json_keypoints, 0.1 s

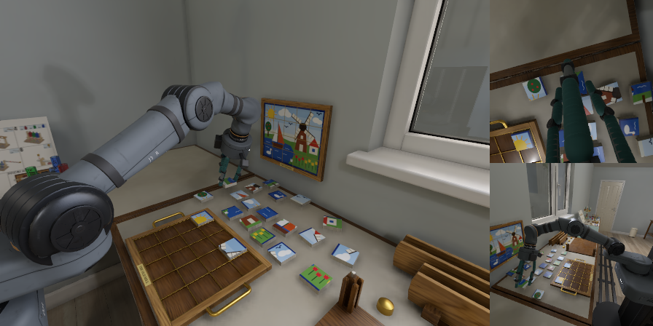R 711 225 59, 5 44 -90, 91 34 22, 61. Base. Camera 218 -410 431, 63 68 -37, 73 -68 -1
{"arm": {"points": [704.2, 172.8, 167.1, 673.7, 211.3, 50.4, 747.8, 238.8, 68.2]}, "base": [0.0, 0.0, 0.000]}

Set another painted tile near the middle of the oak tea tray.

{"arm": {"points": [670.2, 160.0, 177.7, 651.3, 203.9, 61.1, 726.3, 211.8, 77.5]}, "base": [0.0, -0.3, 0.000]}
